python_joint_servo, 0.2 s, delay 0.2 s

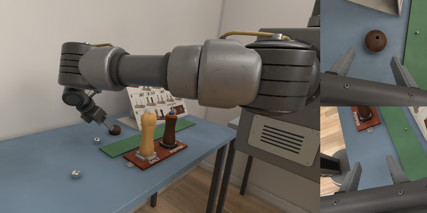R joints 113 64 -118 124 -41 21 -109, 440 -242 163, 5 64 -76, 100 -8 0, 52. L joints 87 25 -104 52 -49 39 -136, 687 178 55, 6 -64 -76, -100 -9 0, 72. Torso joints 729. Camera -19 605 392, 65 -71 -28, -72 -69 9
right.servo_j([1.976, 1.120, -2.058, 2.167, -0.715, 0.361, -1.896])
right.gripper.move(0.052)
left.servo_j([1.511, 0.438, -1.815, 0.907, -0.854, 0.681, -2.371])
left.gripper.move(0.072)
torso.move(0.729)

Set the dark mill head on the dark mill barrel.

right.servo_j([1.976, 1.121, -2.058, 2.166, -0.715, 0.362, -1.897])
left.servo_j([1.493, 0.388, -1.799, 0.900, -0.836, 0.642, -2.335])
